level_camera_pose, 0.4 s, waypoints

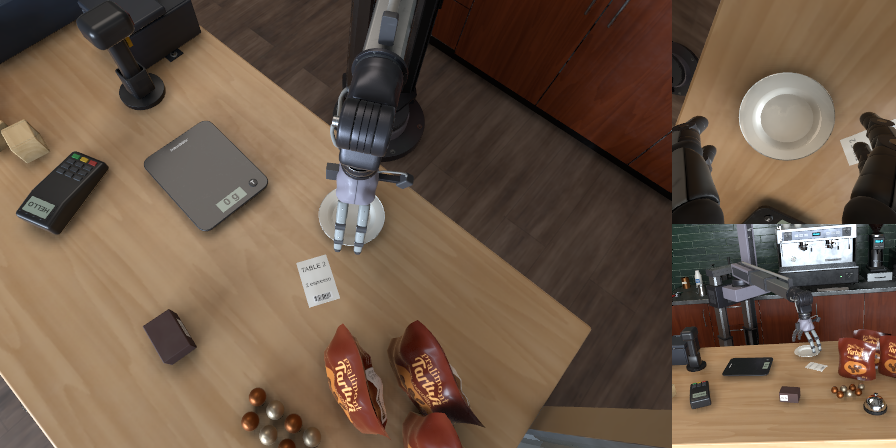R 55 701 341, 0 100 0, -13 0 -99, 126, tips 18 -88 138, 18 88 138, -18 88 138, -18 -88 138. Camera 746, 3 92 40, 100 -3 0
R514675335500600500487500401126t500500500i500500500m500500500r500500500

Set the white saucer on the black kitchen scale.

R514683335500600500487500401126t500501500i500500501m500500501r500500501
